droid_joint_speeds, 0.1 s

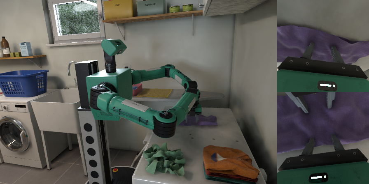R joints 78 23 -80 97 -96 81 -20, 573 14 24, 0 28 -96, 100 3 1, 54. L joints 94 39 -101 105 97 -68 -25, 571 112 23, 1 -25 -97, 100 3 0, 54. Torso joints 552. Base. Camera 528 -1168 551, -24 94 -26, 97 23 -6

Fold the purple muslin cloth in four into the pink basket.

[-0.05, 0.00, -0.01, -0.03, -0.01, -0.04, -0.01, 0.51, -0.05, -0.01, -0.01, -0.01, -0.05, 0.03, 0.00, 0.51, 0.001, 0.000, 0.000, 0.00]
